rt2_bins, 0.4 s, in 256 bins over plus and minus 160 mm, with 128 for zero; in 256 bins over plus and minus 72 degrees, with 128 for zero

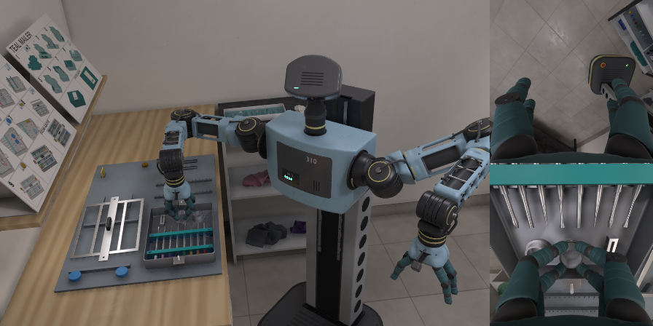R 343 -330 43, -7 -8 -99, 70 -71 0, 9, tips 19 -12 130, 19 13 130, -19 15 130, -19 -15 130. L 252 441 111, 0 0 -100, 0 -100 0, 112, tips 19 66 131, 19 -66 131, -19 -66 131, -19 66 131. Base. Camera 1140 688 980, -64 -57 -51, -64 77 -6

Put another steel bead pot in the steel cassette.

0 128 127 124 133 124 128 255 128 128 128 128 128 128 128 128 128 128 128 128 128 128 128 128 128 128 0 128 128 128 128 128 128 128 128 128 128 128 128 128 128 128
